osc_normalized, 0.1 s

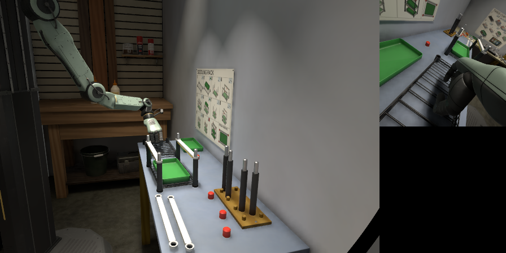R 488 343 34, 13 6 -99, 47 -88 1, 23, tips 22 27 129, 23 85 130, 8 52 89, -13 48 79. Base. Camera 803 -1016 476, -9 97 -23, 99 10 2

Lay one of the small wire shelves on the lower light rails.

[0.001, 0.003, -0.005, 0.000, 0.000, 0.000, 0.60, 0.000, 0.000, 0.000, 0.000, 0.000, 0.000, 0.000, 0.000, 0.000, 0.000, 0.000, 0.000, 0.000, 0.000, 0.000]
